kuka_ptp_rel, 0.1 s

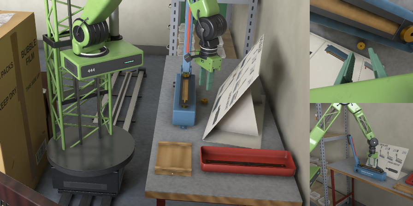R joints -13 33 118 0 29 -70, 720 158 70, -1 0 -100, -99 12 1, 38. Torso joints 560. Base. Camera 1802 -841 757, -72 51 -46, 57 82 2

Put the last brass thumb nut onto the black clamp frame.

PTP_REL {A1 0.01, A2 0.71, A3 0.17, A4 -0.01, A5 -0.86, A6 0.00}
